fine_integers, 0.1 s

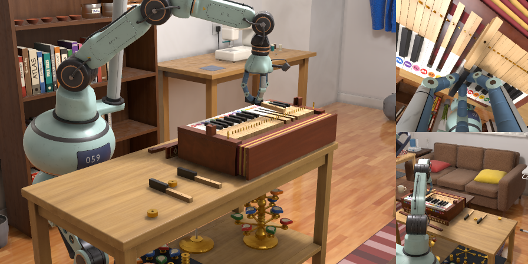R 480 357 173, -7 -1 -100, 0 -100 1, 15, tips 0 -14 147, 13 9 147, -13 9 147. Base. Camera 1543 -1056 602, -66 69 -30, 73 69 -1
48006,35748,17297,31315,-64,-1171,1462,0,-1429,14690,1346,874,14705,-1287,880,14713,0,0,0

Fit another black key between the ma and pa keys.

47891,36671,16497,31390,-63,-1145,10,0,265,13759,717,-286,14186,-598,-368,14155,6,-2,0
